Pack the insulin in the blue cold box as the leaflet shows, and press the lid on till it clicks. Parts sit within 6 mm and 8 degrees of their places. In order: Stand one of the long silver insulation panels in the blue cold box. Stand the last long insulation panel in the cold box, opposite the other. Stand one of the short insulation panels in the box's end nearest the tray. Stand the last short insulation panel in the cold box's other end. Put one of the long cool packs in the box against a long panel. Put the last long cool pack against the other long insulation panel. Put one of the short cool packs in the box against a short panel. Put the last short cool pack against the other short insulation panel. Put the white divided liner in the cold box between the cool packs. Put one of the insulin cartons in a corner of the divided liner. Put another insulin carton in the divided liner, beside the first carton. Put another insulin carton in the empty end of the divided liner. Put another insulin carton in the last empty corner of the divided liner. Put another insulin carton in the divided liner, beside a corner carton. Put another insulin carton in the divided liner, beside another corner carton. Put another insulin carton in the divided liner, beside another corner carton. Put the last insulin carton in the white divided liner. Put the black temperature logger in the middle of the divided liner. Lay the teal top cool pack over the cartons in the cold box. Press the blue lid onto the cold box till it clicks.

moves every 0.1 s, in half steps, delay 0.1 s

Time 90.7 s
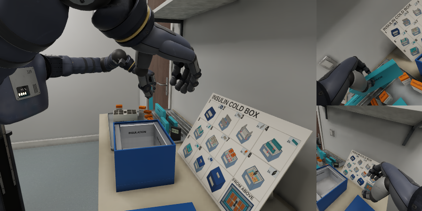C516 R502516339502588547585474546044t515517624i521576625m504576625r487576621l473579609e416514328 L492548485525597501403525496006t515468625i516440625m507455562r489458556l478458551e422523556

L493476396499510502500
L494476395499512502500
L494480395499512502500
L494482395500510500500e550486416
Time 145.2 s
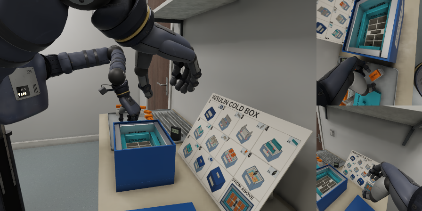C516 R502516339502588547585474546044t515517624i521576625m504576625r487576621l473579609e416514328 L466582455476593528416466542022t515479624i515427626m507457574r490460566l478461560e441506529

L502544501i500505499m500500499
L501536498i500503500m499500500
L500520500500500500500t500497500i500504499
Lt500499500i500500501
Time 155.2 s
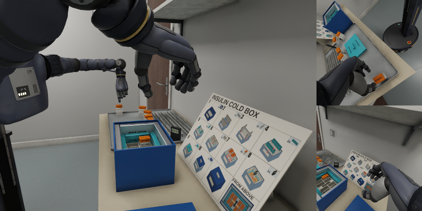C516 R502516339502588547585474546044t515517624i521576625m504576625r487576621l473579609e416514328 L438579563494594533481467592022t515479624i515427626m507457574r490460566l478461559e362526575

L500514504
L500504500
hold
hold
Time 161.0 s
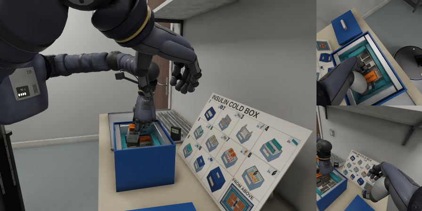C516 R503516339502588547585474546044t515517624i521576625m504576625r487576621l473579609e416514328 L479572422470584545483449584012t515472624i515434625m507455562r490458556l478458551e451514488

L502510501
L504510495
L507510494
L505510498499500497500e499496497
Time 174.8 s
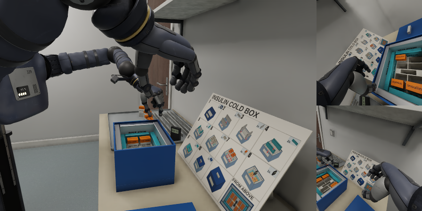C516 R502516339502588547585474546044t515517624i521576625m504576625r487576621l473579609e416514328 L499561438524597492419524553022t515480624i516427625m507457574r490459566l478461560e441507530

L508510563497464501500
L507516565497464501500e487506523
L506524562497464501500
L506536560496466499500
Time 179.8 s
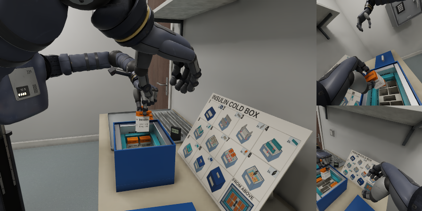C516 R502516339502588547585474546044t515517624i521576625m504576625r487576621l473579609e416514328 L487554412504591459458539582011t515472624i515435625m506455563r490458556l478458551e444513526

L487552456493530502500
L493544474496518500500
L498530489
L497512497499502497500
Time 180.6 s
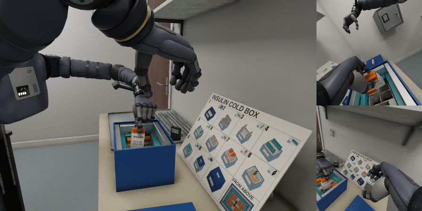C516 R502516339502588547585474546044t515517624i521576625m504576625r487576621l473579609e415513327 L485565403496589455473542587011t515472624i515435625m506455563r490458556l478458551e447530517

hold
hold
L500514496497502501500
L499530491495504502500
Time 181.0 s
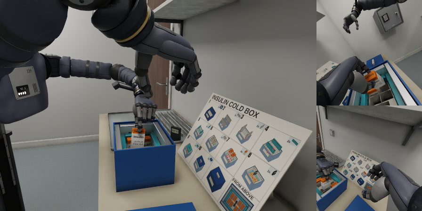C516 R502516339502588547585474546044t515517624i521576625m504576625r487576621l473579609e415514327 L485566403495589455473542587011t515472624i515435625m506455563r490458556l478458551e447530517

L499534491495502502500
L498528493
L498520495
L498514499
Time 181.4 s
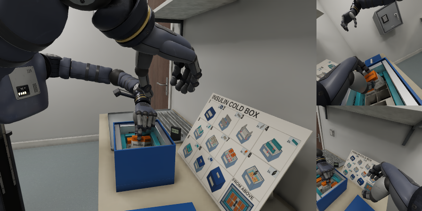C516 R503516339502588547585474546044t515517624i521576625m504576625r487576621l473579609e415513327 L485573401494588453474544586011t515472624i515435625m506455563r490458556l478458551e446537515

L501510503
L504510506
L503510508
L503508508503500499500
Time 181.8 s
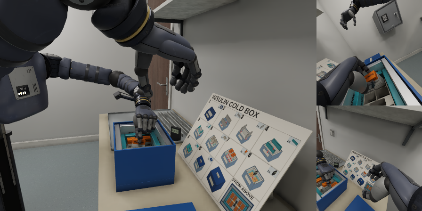C516 R502516339502588547585474546044t515517624i521576625m504576625r487576621l473579609e415513327 L485575402494588453474544586011t515472624i515435625m506455563r490458556l478458551e446539515

L499508497510500497500
L494508487515500495500e513464484
L495504490510500495500e511466487
L499500497505500498500e504488495
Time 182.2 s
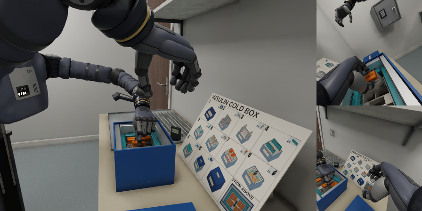C516 R502516339502588547585474546044t515517624i521576625m504576625r487576621l473579609e415514327 L485577401496591459475539589011t515472624i515435625m506455563r490458556l478458551e447536514

L500500500e501498498
hold
hold
L492504486515500495500
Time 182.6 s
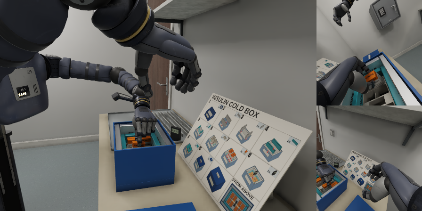C516 R502516339502588547585474546044t515517624i521576625m504576625r487576621l473579609e416514328 L485577401496592460475537589011t515472624i515435625m506455563r490458556l478458551e448534513

L488510476530500490500
L489514479528500489500
L492514486521500491500t501493498i501506498
L498508495512500496500t500497499i500502499
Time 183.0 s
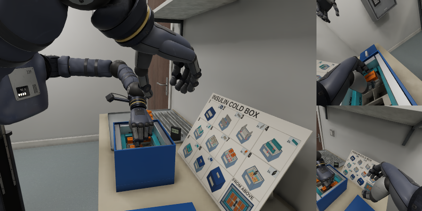C516 R502516339502588547585474546044t515517624i521576625m504576625r487576621l473579609e416514328 L483580398502597477477523595011t515472624i515435625m506455563r490458556l478458551e450525506

Lt500501500i500499500
Lt500502500i500498500
Lt500503500i500497500
L498500499t500503500i500497500
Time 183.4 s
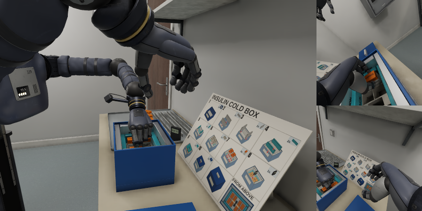C516 R502516339502588547585474546044t515517624i521576625m504576625r487576621l473579609e416514328 L483581398503598480477520595014t515474624i515433625m506455563r490458556l478458551e451523503

Li500497500m500501502r500501501l500501501
Lm500501505r500503503
Lm500502507r500502506l501502505
Lm500501507l501501503
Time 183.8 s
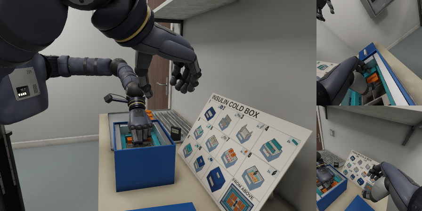C516 R502516339502588547585474546044t515517624i521576625m504576625r487576621l473579609e416514328 L483581398503598480477520595018t515476624i515430625m506456566r490460558l478459552e451523503

L499496502t500503500i500497500m500500505l501501506
L500478504m500499503r500500502
L501458513501502498500m500500502r500500502l500501504e498478516
L501448530501506498500m500500502r500500502l500500502e495476530
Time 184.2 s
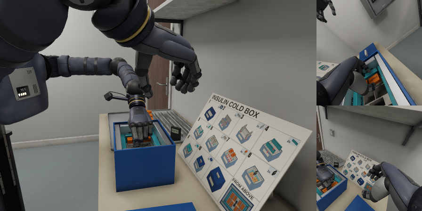C516 R503516339502588547585474546044t515517624i521576625m504576625r487576621l473579609e416514328 L483577398503598480477520595021t514478624i515427625m506456572r490460563l479461558e451522504

L501448548503508499500r500500502e492480542
L502456567504512500500r500500502e487490555
L502464582504516500500e484498563
L502474593504518500500e477504568
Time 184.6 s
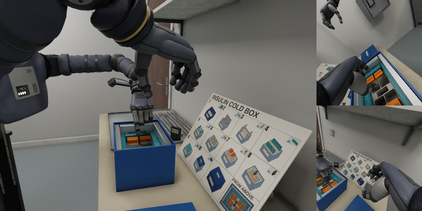C516 R502517339502588547585474546044t515517624i521576625m504576625r487576621l473579609e415514327 L483567411503598482485518597022t514479624i515427625m506457574r490460565l479461559e449517513

L504480600503518497500e475506570
L502490604505518498500e470510570
L503492602505518498500
L501500601505518498500
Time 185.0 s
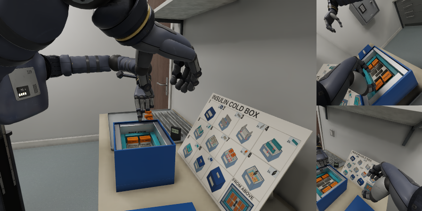C516 R502516339502588547585474546044t515517624i521576625m504576625r487576621l473579609e416513328 L484563433503599485499515599022t514479624i515427625m506457574r490460566l479461559e443518529

L503502602505518498500
L503504602505518498500e470508548
L502506604505518498500e470502544
L504506605503520497500e469504540
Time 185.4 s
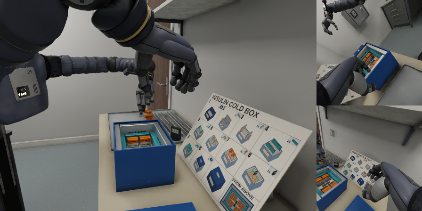C516 R503516339502588547585474546044t515517624i521576625m504576625r487576621l473579609e416514328 L484564456504599488513512599022t514479624i515427625m506457574r490460566l479461559e436521541

L503510602503520497500e471504536
L503512602506518496500
L503512602506518496500
L503512602503518497500
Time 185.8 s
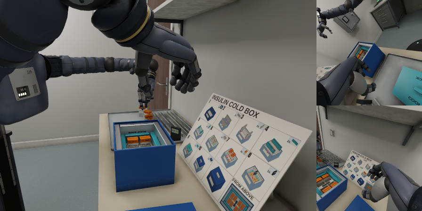C516 R502516339502588547585474546044t515517624i521576625m504576625r487576621l473579609e416514328 L485566479505599490527508596022t514479624i515427625m506457574r490460566l479461559e429522550

L503514602503518497500
L503516602504518495500e479496520
L502518600504518495500
L502518600504518495500
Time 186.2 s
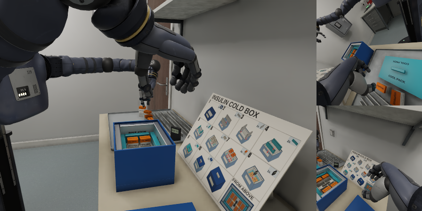C516 R502516339502588547585474546044t515517624i521576625m504576625r487576621l473579609e416514328 L486569502507599491540505591022t514479624i515427625m506457574r490460566l479461559e423523555

L504522600504518495500
L504528600503518497500
L501532595503516497500
L501538580502514494500e500506500
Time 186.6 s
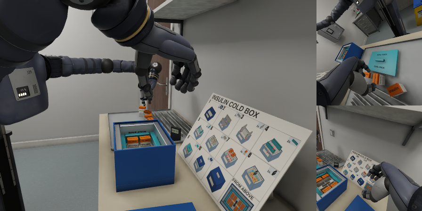C516 R502516339502588547585474546044t515517624i521576625m504576625r487576621l473579609e416514328 L486575524509599491552502585022t514479624i515427625m506457574r490460566l479461559e421525557

L502542561501512496500e507504494
L501536535503506499500
L500526515503502499500
L500512504
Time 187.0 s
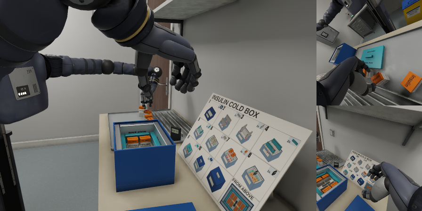C516 R502516339502588547585474546044t515517624i521576625m504576625r487576621l473579609e415514328 L486583535511599492558501581022t514479624i515427625m506457574r490460566l479461559e422526556

hold
hold
hold
hold
L498512499
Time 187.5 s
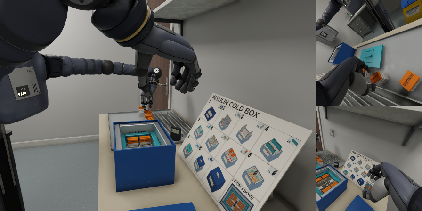C516 R502516339502588547585474546044t515517624i521576625m504576625r487576621l473579609e415514328 L486584536511599492558500581022t514479624i515427625m506457574r490460566l479461559e422527556

L496522500500498500500t501497500i500504500
L496526500i501503500
L498522499500498500500t501492499i501507499m500500498r500499498l500500498
L500514500t500499500i500501500m500500501r500500501l501500500
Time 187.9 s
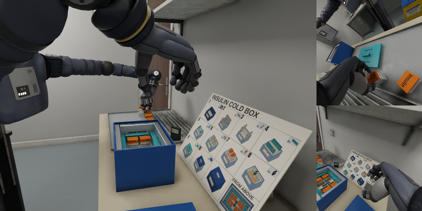C516 R502516339502588547585474546044t515517624i521576625m504576625r487576621l473579609e416514328 L486588536511599492557500582018t515476624i516429625m506457574r490460566l479461559e421528556

Lt500496499i500504499m500500499r499500500
Lt499503501i499498501m500500502r500500501l500500501
Lt500498500i500503500m500499500
Lt500500501i500501501m500500501
Lt500496500i500505500
Lt500496500i500504500
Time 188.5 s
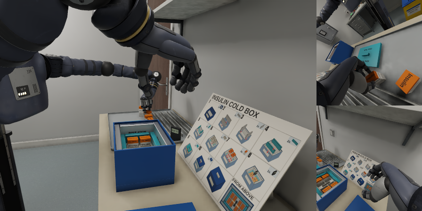C516 R502516339502588547585474546044t515517624i521576625m504576625r487576621l473579609e416514328 L486589536511599492557500582013t515473624i516433626m506457574r490460566l478461559e421529556

Lt500495500i500506500
Lt500497499i500503499
Lt501493498i501507498m500500498r500500498l500500498
Lt501490497i502510497m500500497r500500497l501500497
L501496498i501510497m500500497
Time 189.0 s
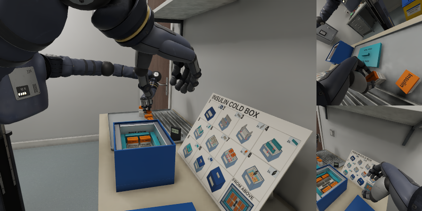C516 R502516339502588547585474546044t515517624i521576625m504576625r487576621l473579609e415514328 L486589536511599492557500582010t515471624i516435625m506457573r490460565l478461558e421529556

L500476496i501510497m500500497r500500497l501499497
L499450491500498500500m500500497r500500497
L499428480501496498500m500500497l500500498
L501416466501494498500m500500497r500500497l500500498
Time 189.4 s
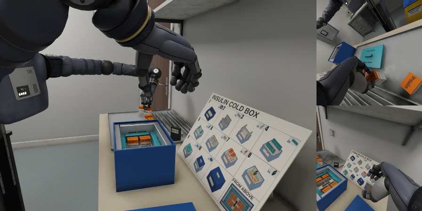C516 R503516339502588547585474546044t515517624i521576625m504576625r487576621l473579609e416514328 L486582534512599492556500583010t515471624i515436625m507457569r490460561l479460555e421527557

L500418451501490496500e492470510
L500424434501486496500t500490498m500500497r500499497l500499498e490472509
L500434418501484496500e495478502
L500442408502482494500m500500497l500499498
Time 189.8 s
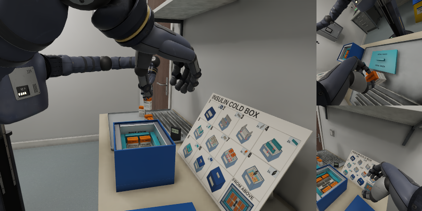C516 R502516339502588547585474546044t515517624i521576625m504576625r487576621l473579609e416514328 L486564522515599495549497587010t515471624i515436625m507456566r491459558l479459553e419521559

L500450401505480493500t501490497m500499498r499499499
L499458399505480493500
L500466395502480494500
L501472393502478494500m500499499r500499499e527480476
